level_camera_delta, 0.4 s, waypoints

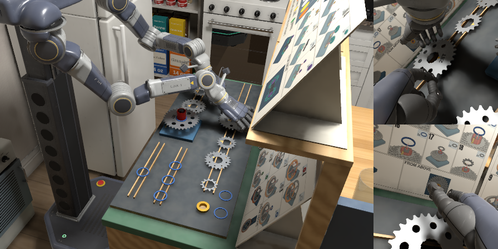R 224 872 1159, 20 96 22, 83 -5 -55, 0, tips 64 96 80, 23 80 105, 5 85 111, -13 78 106, -31 68 91. L 125 864 1268, -1 100 -5, -79 2 61, 0, tips 33 -78 95, 28 -105 123, 5 -40 64, -10 -37 59, -22 -37 55. Base. Camera 899, 2 61 80, 100 -3 0

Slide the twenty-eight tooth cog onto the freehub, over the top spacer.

R461471494500500500500t500500500i500500500m500496499r500498500l500500500 L470470497499500500500t500499500i502487495m500500500r500500501l499500501 B499500500
